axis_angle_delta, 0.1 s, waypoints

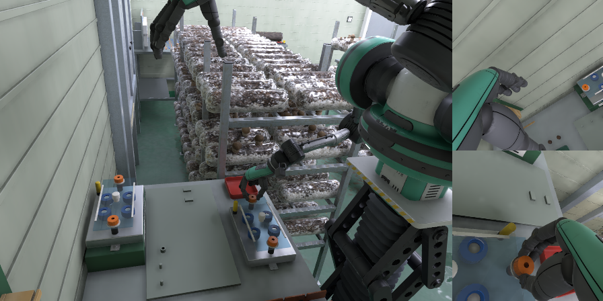R 293 -257 81, 0 2 -100, 85 -52 -1, 17, tips 8 31 123, 24 62 124, 6 64 124, -10 43 56, -22 42 51. L 533 -50 606, 0 0 -100, -100 0 0, 96, tips 15 12 123, 21 -106 124, 4 -106 125, -13 -107 122, -28 -104 102. Base. Camera 603 526 720, -22 -85 -48, -97 22 6

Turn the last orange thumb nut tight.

right position: 0.0 0.0 0.0; rotation: -0.04 0.00 1.00 1.5; gripper: 0.3; thumb: 1.8 3.1 -1.4; index: -0.2 -1.0 -0.3; middle: -0.1 -1.4 -0.6; ring: 0.0 -0.1 0.1; little: 0.1 -0.1 0.1
left position: 0.0 0.0 -0.1; rotation: -0.56 -0.80 -0.21 0.1
base: 0.1 0.0 0.0
